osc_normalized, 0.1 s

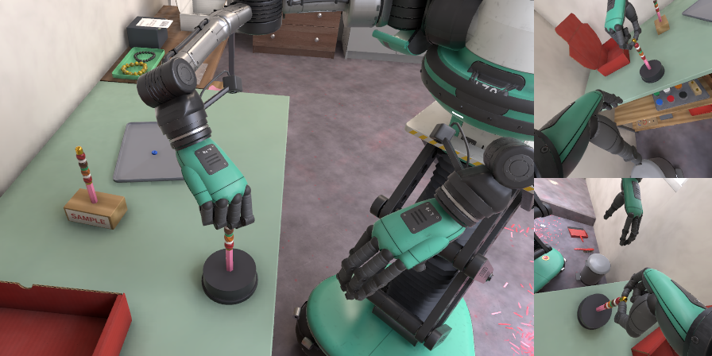R 548 -162 155, 0 -1 -100, 0 100 -1, 1, tips 18 35 105, 19 57 107, 6 44 70, -10 40 62, -21 39 56. L 438 52 146, 1 -1 -100, -86 51 -1, 96, tips 15 12 123, 21 -106 124, 4 -106 125, -13 -107 122, -28 -104 102. Camera 829 191 617, -55 -54 -64, -72 69 5

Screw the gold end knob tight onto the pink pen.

[-0.006, -0.002, -0.002, 0.014, -0.005, -0.265, 1.00, -0.001, 0.003, 0.006, 0.000, -0.007, 0.000, 0.000, 0.000, -0.010, 0.001, 0.000, -0.010, 0.000, 0.000, 0.000, 0.000, 0.000, 0.000, 0.000, 0.000, 0.000, -1.00, 0.000, 0.000, 0.000, 0.000, 0.000, 0.000, 0.000, 0.000, 0.000, 0.000, 0.000, 0.000, 0.000, 0.000, 0.000]
